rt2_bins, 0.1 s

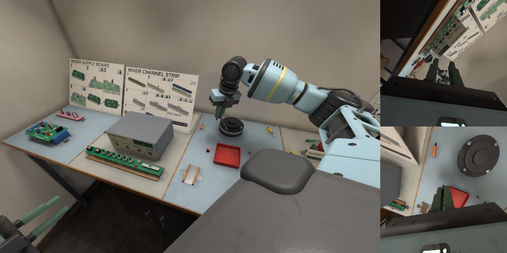R 474 -487 160, 16 3 -99, -41 -91 -9, 4. L 502 107 123, 43 -88 -22, 54 5 84, 25. Base. Head -40 40. Camera 153 -55 534, 59 -49 -64, -64 -76 0

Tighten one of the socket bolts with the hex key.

0 126 114 128 126 136 123 254 128 128 128 146 91 117 196 128 128 128 128 128
